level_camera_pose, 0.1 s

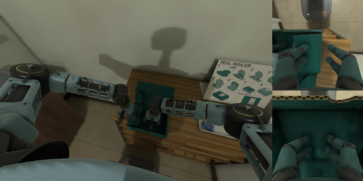R 101 668 256, 0 100 0, -97 0 25, 35, tips 19 -25 131, 19 27 131, -19 26 131, -19 -25 131. L -40 590 262, 14 99 -3, -95 14 26, 46, tips 19 31 131, 19 -31 131, -19 -37 132, -19 31 131. Base. Camera 1546, 0 79 61, 100 0 0
R525667314500600500403500525035t500500500i500500500m500500500r500500500 L490648315514599497405514526046t500500500i500500500m500500500r500500500 B500500500

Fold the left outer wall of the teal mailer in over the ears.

R525669314500600500403500525042t500500501i500506501m500507501r500497501 L490648316513599497405514526046m500504500
